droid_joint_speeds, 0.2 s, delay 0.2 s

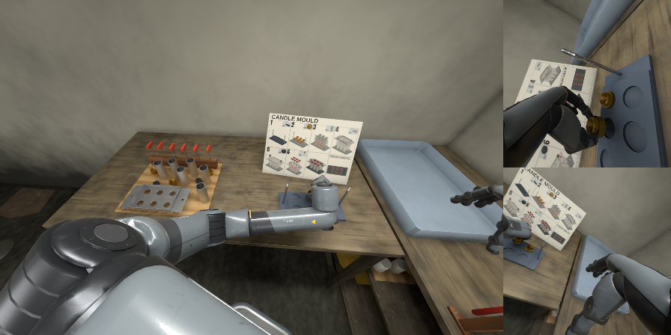R joints 2 89 6 130 73 -66 36, 515 -329 297, 0 -1 -100, 99 15 -1, 96, tips 17 -13 122, 29 106 123, 6 107 125, -18 107 121. L joints 35 12 -54 81 -14 -72 35, 632 5 68, 27 42 -87, -92 38 -11, 14, tips 17 -25 124, 25 -65 125, 6 -45 63, -14 -43 56. Torso joints 629. Base. Head 27 45. Camera 123 37 647, 63 32 -70, 46 -89 0

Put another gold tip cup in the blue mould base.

[0.00, 0.00, 0.00, 0.00, 0.00, 0.00, 0.00, 0.00, 0.000, 0.000, 0.000, 0.000, 0.000, 0.000, 0.000, 0.000, 0.000, 0.000, 0.000, 0.000, 0.00, 0.00, 0.00, -0.01, 0.00, 0.01, 0.00, 1.00, 0.000, 0.000, 0.000, 0.000, 0.000, 0.000, 0.000, 0.000, 0.000, 0.000, 0.000, 0.000, 0.000, 0.000, 0.000, 0.00, 0.00, 0.00]
